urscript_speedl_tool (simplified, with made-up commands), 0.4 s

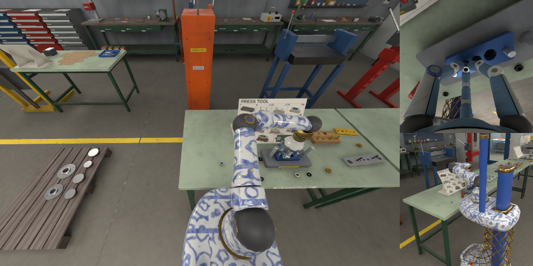R 502 683 418, 0 100 0, 60 0 -80, 10, tips 0 -13 146, 10 6 146, -12 6 146. Base. Head 0 50. Camera 1603, 0 76 65, 100 0 0

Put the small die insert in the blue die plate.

speedl(in_tool([-0.001, 0.000, 0.017, 0.00, 0.00, 0.00]), a=5)
rq_move(255)
set_thumb([0.000, 0.000, 0.000])
set_index([0.000, 0.000, 0.000])
set_middle([0.000, 0.000, 0.000])
set_base([0.000, 0.000, 0.000])
set_head([0.00, 0.00])
